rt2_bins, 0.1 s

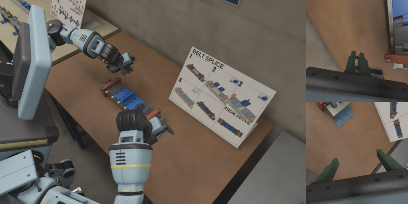R 532 -294 1040, 49 -4 -87, 86 -16 49, 100. L 628 181 981, 51 15 -85, -84 32 -44, 9. Base. Camera 292 -673 1789, 32 56 -76, 87 -49 0

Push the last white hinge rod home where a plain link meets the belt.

0 128 128 128 128 128 128 24 119 109 132 125 128 113 254 128 128 128
